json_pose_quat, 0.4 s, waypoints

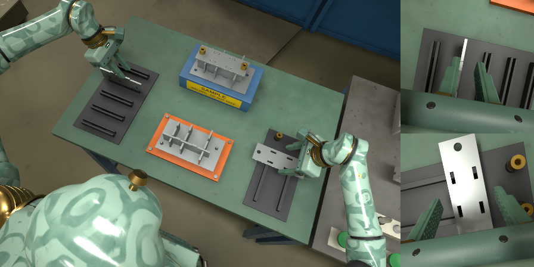R 523 -296 55, 0 42 -91, 100 -1 0, 76. L 571 280 116, -1 -45 -89, -100 1 0, 23. Base. Camera 176 -101 859, 37 10 -92, 38 -92 5
{"right": {"position": [0.523, -0.296, 0.055], "rotation": [0.154, -0.694, -0.687, -0.153], "gripper": 0.076}, "left": {"position": [0.571, 0.280, 0.116], "rotation": [0.164, 0.684, -0.692, 0.161], "gripper": 0.023}, "base": [0.000, 0.000, 0.000]}

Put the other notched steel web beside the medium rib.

{"left": {"position": [0.578, 0.293, 0.097], "rotation": [0.161, 0.685, -0.693, 0.159]}}
